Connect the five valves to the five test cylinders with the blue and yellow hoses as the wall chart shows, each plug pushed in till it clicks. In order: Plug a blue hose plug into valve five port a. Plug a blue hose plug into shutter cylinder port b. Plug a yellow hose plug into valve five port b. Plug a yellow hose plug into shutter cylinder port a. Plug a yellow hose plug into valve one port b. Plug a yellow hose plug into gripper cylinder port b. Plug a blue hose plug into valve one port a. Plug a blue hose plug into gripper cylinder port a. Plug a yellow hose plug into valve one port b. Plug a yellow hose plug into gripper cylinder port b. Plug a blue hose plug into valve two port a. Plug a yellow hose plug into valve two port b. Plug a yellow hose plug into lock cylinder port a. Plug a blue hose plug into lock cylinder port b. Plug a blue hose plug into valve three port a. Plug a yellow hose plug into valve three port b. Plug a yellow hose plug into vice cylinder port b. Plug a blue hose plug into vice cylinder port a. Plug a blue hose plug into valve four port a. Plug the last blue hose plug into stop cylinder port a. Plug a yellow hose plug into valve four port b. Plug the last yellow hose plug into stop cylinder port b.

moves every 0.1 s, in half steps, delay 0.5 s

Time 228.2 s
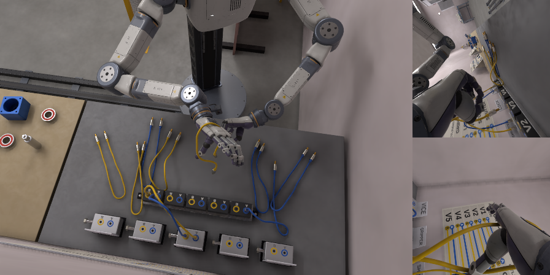C567 R502719319491540409574441467096t515464607i521629608m504630609r487630605l469624584e413732403 L509766351453533418587501451000t513457605i520451607m507456568r490458560l479460555e600718436

Lt506492496
Lt506492496r500500499
Lt505495498i499503498r500500499
Lt504498499i498501499r500501500
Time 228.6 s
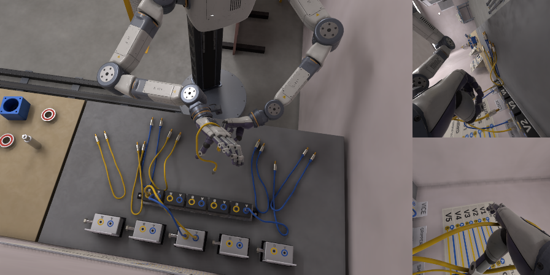C567 R502719319491540409574441467096t515464607i521629608m504630609r487630605l469624584e413732403 L509766352453533418587501451000t512457605i520451607m507456568r490459560l479460555e600718436

Lm500500501r500500501
R500502504505494504500 L509500506500498500500t504500499i499500499m500500502r500500502l500501501
R502508511513484510500 L524500516t504509502i498489501m500500503r500500502l500500502
R503510517519478516500 L545498527498494501500t503517500i497479500m500501503r500500502l500500502
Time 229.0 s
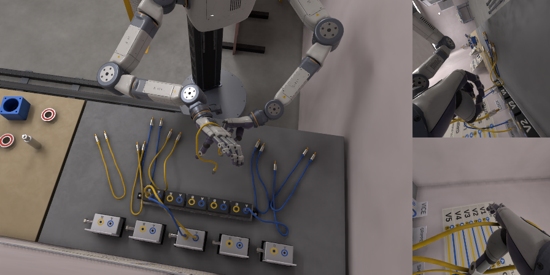C567 R502719319491540409574441467096t515464607i521629608m504630609r487630605l469624584e413732403 L509766351453533418587501451000t514456606i522451607m507456569r490459561l479460556e600718436

R503512520523474519500 L561494538498490501500t501520501i497479500m499500502r500500502
R503512520523474519500 L576492547498488501500t500514500m499500502r500500502l500500501
R500512519522474517500 L585486551496484500500t500508501
R501512521522474517500 L594484553496482500500t500503500i500498500r500501501l501500501
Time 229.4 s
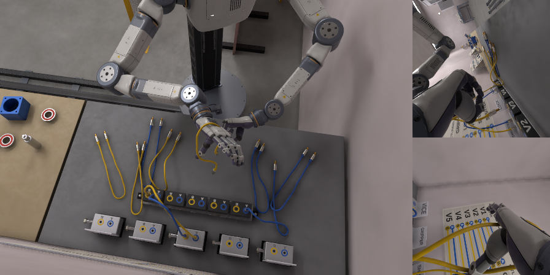C567 R502719320492541409575442468096t515464607i521629608m504630609r488630605l469624584e412732403 L509766352454533418587501451000t513458606i520450607m507456570r490459562l478460556e601718436

R499512522522474517500 L594480553496480500500r500501501
R499512522522476517500 L593476551496480500500l501501501
R498512520522474517500 L593474551496480500500
R496512521523474519500 L587472545497484502500
